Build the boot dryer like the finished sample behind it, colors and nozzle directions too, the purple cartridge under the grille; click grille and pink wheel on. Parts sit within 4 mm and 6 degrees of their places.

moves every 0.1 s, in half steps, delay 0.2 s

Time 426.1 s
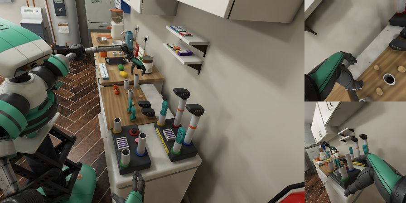C537 R490670334467545583573456553096t515488623i521606624m504606625r487607622l472604602e412658305 L489663558500600499400500492063t515492624i523414625m507414625r490459566l478461559e385623536

L495538565
L498526531
L499518508
L500508500
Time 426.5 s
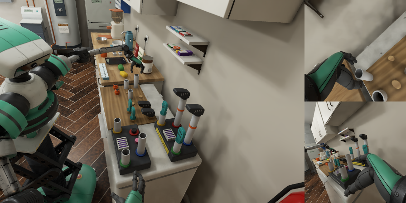C537 R490670334467545583573456553096t515488623i521606624m504606625r487607622l472604602e412658305 L487671579500600499401500485063t515492624i523414625m507414625r490459566l478461559e392626534

hold
hold
hold
L500514500t500494500i500505500m500505500
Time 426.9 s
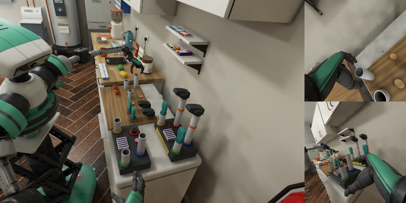C537 R490670334467545583573456553096t515488623i521606624m504606625r487607622l472604602e412658305 L487674580500600500401500485063t515492624i523414625m507414625r490459566l478461559e392627534

L500528500500498502500t500489500i500511500m500511500
L500536500t500488500i500512500m500512500
L500536500t500489500i500511500m500512500
L500530500t500496500i500505500m500505500
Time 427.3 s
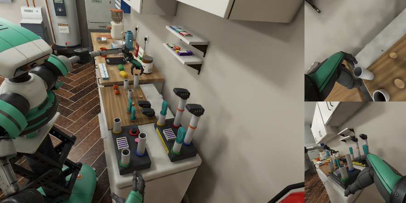C537 R490670334467545583573456553096t515488623i521606624m504606625r487607622l472604602e412658305 L487677580499600500401499484049t515485624i524422625m507421625r490459566l478461559e393628534

L500520498t500498500i500504500m500504500
L500510498t500492498i500505499m500503499
Lt502473492i499513496m499512496r500500498l501499498
Lt505458483i498521493m499519492r500500497
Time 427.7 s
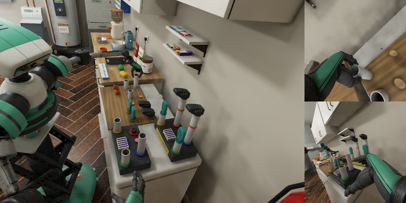C537 R490670334467545583573456553096t515488623i521606624m504606625r487607622l472604602e412658305 L487683580499600500401499484036t515480625i524429626m507429625r490459566l478461559e393629534

Lt505459483i497522493m499519492l501499497
Li497523493m499520492r500500497
L500500500t504464486i497521494m500519493r500500497l500500498
L500496500t503470490i497518496m500515495l500500498
